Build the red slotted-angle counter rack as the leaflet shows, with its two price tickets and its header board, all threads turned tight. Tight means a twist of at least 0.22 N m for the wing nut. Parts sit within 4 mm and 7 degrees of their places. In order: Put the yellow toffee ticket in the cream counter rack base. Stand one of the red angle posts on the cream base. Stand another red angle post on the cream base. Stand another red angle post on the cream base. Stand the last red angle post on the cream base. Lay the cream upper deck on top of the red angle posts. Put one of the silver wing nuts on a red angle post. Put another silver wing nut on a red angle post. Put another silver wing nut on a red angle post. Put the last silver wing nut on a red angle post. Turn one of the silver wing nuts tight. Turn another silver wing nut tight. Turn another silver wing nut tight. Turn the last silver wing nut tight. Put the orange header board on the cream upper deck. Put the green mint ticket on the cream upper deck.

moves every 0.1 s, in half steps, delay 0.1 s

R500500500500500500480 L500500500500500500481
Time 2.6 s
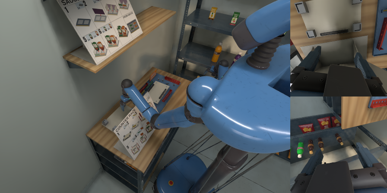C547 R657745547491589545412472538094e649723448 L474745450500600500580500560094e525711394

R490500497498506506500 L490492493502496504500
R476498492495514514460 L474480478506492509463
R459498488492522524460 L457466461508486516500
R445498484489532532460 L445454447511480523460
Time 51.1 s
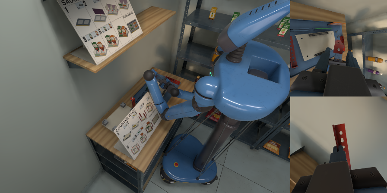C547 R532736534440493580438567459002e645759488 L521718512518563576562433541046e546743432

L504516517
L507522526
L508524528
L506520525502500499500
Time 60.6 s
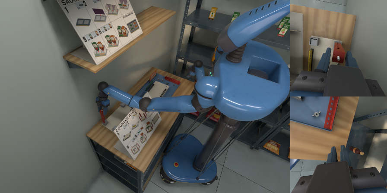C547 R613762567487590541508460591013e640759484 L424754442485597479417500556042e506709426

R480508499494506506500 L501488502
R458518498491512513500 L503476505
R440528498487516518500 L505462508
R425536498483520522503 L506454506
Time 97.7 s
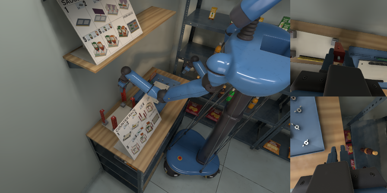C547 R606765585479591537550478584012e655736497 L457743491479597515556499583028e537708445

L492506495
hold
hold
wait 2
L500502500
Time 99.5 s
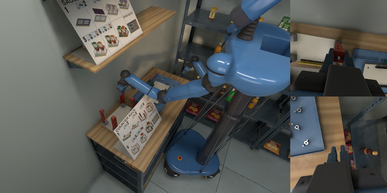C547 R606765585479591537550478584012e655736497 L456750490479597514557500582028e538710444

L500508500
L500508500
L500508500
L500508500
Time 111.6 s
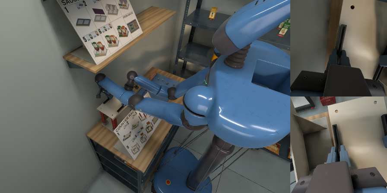C547 R465740448472587459417500556012e556715457 L437740468512598518583500444012e492682407

hold
hold
hold
hold
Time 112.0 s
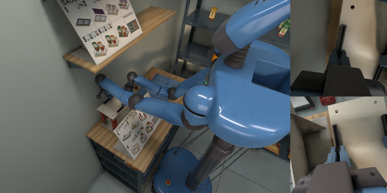C547 R465740449472587459417500557012e556715457 L437740468512598518582500443012e492681407

hold
hold
R503496498 L503496498
hold
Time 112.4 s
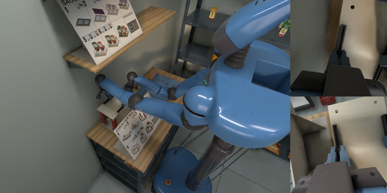C547 R465740449472587459418500557012e556715457 L437740468512598518582500443012e492682407

hold
L501496497
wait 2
L503498501
R500498504498500501500 L502498503
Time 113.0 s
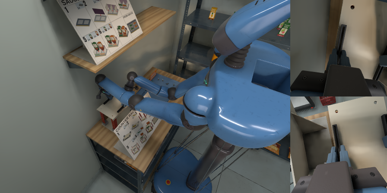C547 R465740448472587459417500556012e556715457 L437740468512598518583500444012e492682407

R500500504 L500500504498500501500
R501504502 L501504502
R502508499 L502508499
R502508499 L502508499
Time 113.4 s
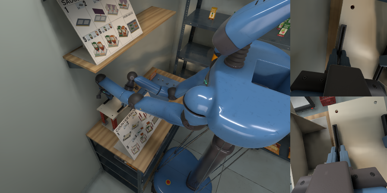C547 R465741449472586458417500556012e556715458 L437741469512598517583500444012e492680407

R502508499 L502506499
R500512500500500500500 L500510500
R500516500 L500514500
R500500500 L500498500
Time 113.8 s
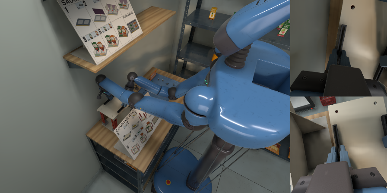C547 R465741449471586458417500556012e556715458 L437742468511598517583500444012e492678408

hold
hold
hold
hold
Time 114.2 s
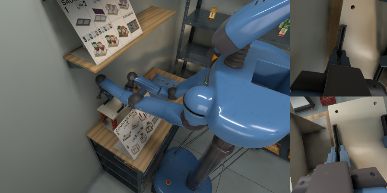C547 R465741449471586458417500556012e556715458 L437742469511598517583500444012e492680407

hold
hold
hold
R500498500 L499496498
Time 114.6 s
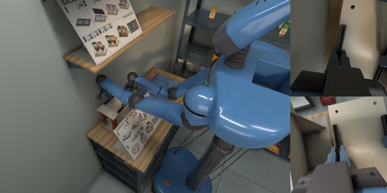C547 R465741449472586458417500556012e556715458 L437742469511598517583500444012e492680407

R500494500 L500492500
hold
R500496500 L499494498
R500500500 L499498498498500501500
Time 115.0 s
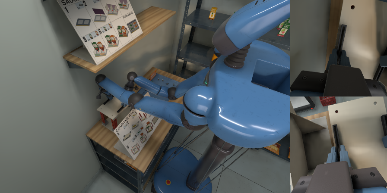C547 R465741449472586458417500556012e556715458 L437742469512598517583500444012e492680408

R500504500 L499502498
R502508499 L502506499
R502510499 L502508499
R502514499 L502514499
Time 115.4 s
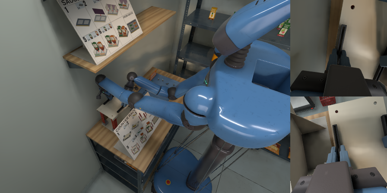C547 R465741449472586458417500556012e556714458 L437742469511598517583500444012e491678408

R500520500 L500518500
R498500501 L498500501
hold
hold
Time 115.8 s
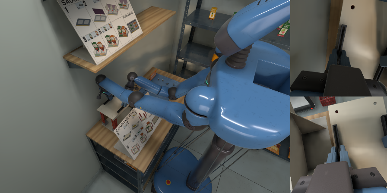C547 R465741449471586458417500556012e556715458 L437742469511598517583500444012e492678408

hold
hold
hold
hold
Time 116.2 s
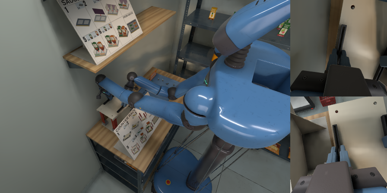C547 R465741449471586458417500556012e556715458 L437742469511598517583500443012e492678408

hold
R503498501 L502496499
R503496501 L502494499
R500494500 L497492499
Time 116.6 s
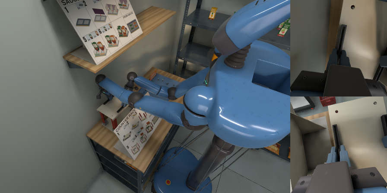C547 R465741449472586458417500556012e556715458 L437742469511598517583500444012e492679408

R497496499 L497494499
R499502498 L499500498
R499506498 L499504498
R501508497 L501506497
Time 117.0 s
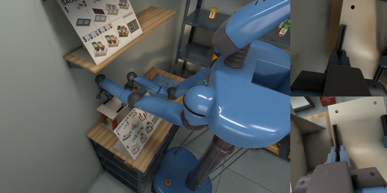C547 R464741449471586458417500556012e556714458 L436742469511598517583500444012e491677408

R502512499 L502510499
R500516500 L500516500
R498520501 L498520501
R498500501 L497500499
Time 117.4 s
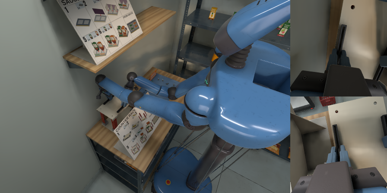C547 R465741449471586458417500556012e556714458 L437742469511598517582500443012e490675409

hold
hold
hold
hold
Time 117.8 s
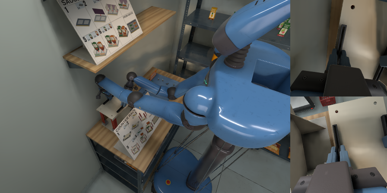C547 R464741449472586458417500556012e556714458 L436742469511598517583500444012e491677408

R502502499
hold
hold
R500498500 L500498500
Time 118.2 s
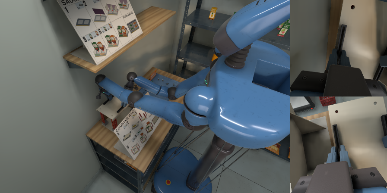C547 R464741449471586458417500556012e556714458 L436742469511598517583500444012e491677408

R501494502 L500494500
R502494503 L501494502
R505496504 L505494504498500501500
R505500504 L505500504
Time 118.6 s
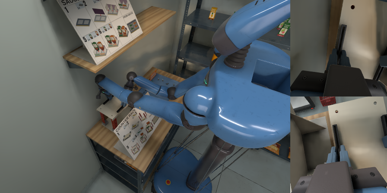C547 R464741450472586458417500556012e556714458 L436742469512598517583500444012e491677408

R504504502 L503504501
R503506501 L502506499
R502510499 L501510497
R500514500 L499516498
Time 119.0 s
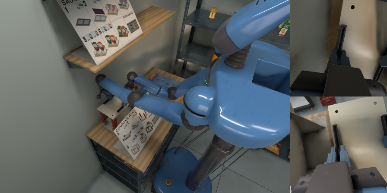C547 R465741450472586458417500556012e556714458 L437742469511598517583500444012e491676409

R500520500 L500520500
R498500501 L498500501
hold
hold
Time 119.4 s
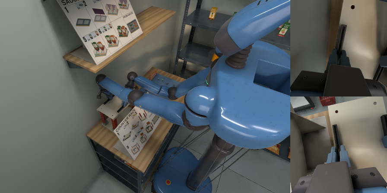C547 R465741450471586458417500556012e556714458 L437742469511598517583500444012e491676409

R502502499
hold
hold
hold
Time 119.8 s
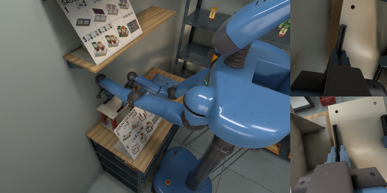C547 R465741450471586458417500556012e556715458 L437742469511598517583500444012e491676409

L500500500
R503498501 L502498499
R503496501 L502494499
R501496497 L498494497
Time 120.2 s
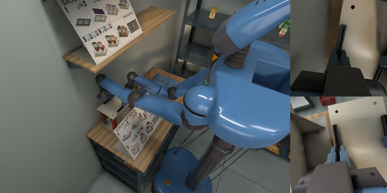C547 R465741450472586458417500556012e556715458 L437742469511598516583500444012e491677408

R500496496500500500500 L498494494
R500500496 L498498494498500501500
R501504497 L500504496
R502508499 L501506497
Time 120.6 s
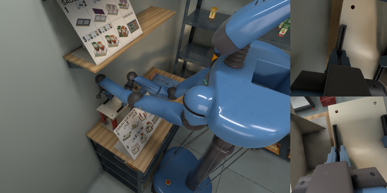C547 R464741450471586458417500556012e556714458 L436742469511598516583500444012e491677408

R502510499 L502510499
R500516500 L500514500
R500520500 L499520498
R498500501 L498500501
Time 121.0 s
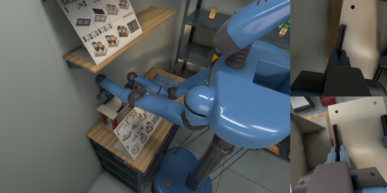C547 R465741449471586458417499556012e556714458 L437742469511598517583500444012e491675409

hold
L497500499
R502502499
hold
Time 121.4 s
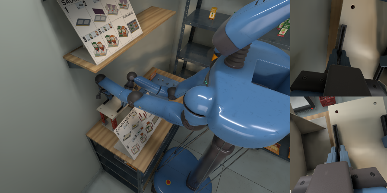C547 R464741450471586458417500556012e556715458 L436742469511598516583500444012e491677408

hold
hold
hold
R500498500 L500498500498500501500
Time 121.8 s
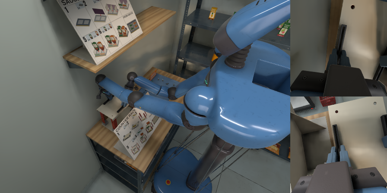C547 R465741449471586458417500556012e556715458 L437742469511598516583500444012e491677408

R503496501 L500494500
R499494503 L498494501
R499496506 L496494505
R499498506 L498498504498500501500
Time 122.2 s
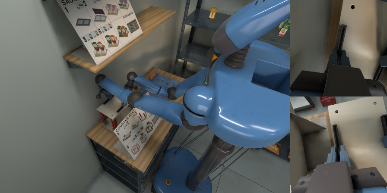C547 R464741450471586457417500556012e556714458 L436742469511598516583500444012e491675409

R501502502 L498502501
R500508500500500500500 L500506500
R500510500 L499510498
R500514500 L500514500
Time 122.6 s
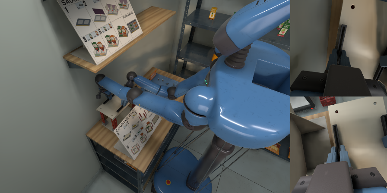C547 R464741450471586458417500556012e555714458 L436742469511598516583500444012e490670410

R498518501 L500518500
R497502502 L497502502
R498502501
Le505520497
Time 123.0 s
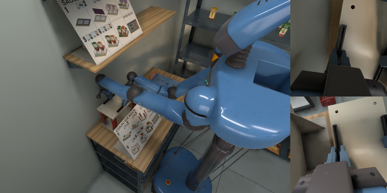C547 R464741450471586458417500556012e555714459 L436742470511598516583500444012e489668410

R500502500 Le505522497
Le503506498
Le502498499
Le502500499
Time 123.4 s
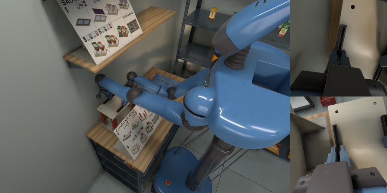C547 R464741450471586458417500556012e555714459 L436742470511598516583499444012e490671410

Le502502499
R500500500 L500500500e507512496
R501496502499500498500 L500496500
R498494501 L497494499
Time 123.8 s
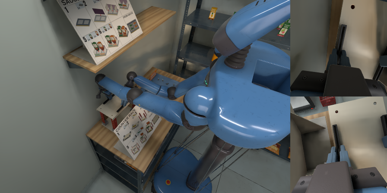C547 R464741450472586457417500556012e555714458 L436742470511598516583499444012e490672410

R497494499 L494494499
R493494497 L491494497
R490496495 L490494495
R492502498 L491500497
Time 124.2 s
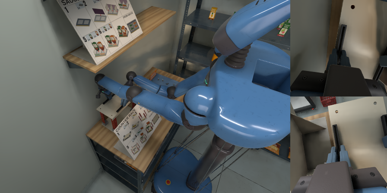C547 R463740450472586457417501556012e554713458 L435742469511598515583499444012e489668410

R494506502 L494504499e506522494
R495510503 L497504499e507530493
R495512503 Le504514495
R498500501 L498500501
